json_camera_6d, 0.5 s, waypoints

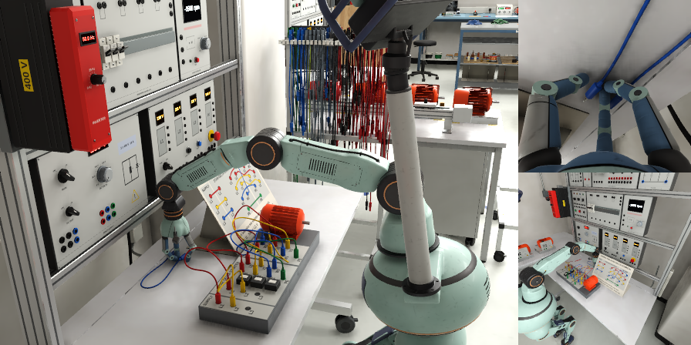R -267 275 1720, 2 91 40, -95 -12 30, 19, tips 0 -34 146, 7 4 146, -8 5 147. Base. Camera 881, -3 -93 -36
{"arm": {"position": [-0.267, 0.275, 1.720], "rotation": [-0.326, 0.388, -0.862, -0.945, -0.117, 0.304], "gripper": 0.019, "thumb": [0.000, -0.034, 0.146], "index": [0.007, 0.004, 0.146], "middle": [-0.008, 0.005, 0.147]}, "base": [0.000, 0.000, 0.000]}

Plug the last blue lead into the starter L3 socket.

{"arm": {"position": [-0.267, 0.280, 1.723], "rotation": [-0.326, 0.387, -0.862, -0.945, -0.120, 0.304], "gripper": 0.000, "thumb": [0.000, -0.029, 0.146], "index": [0.003, 0.002, 0.146], "middle": [-0.003, 0.002, 0.146]}, "base": [0.000, 0.001, 0.000]}
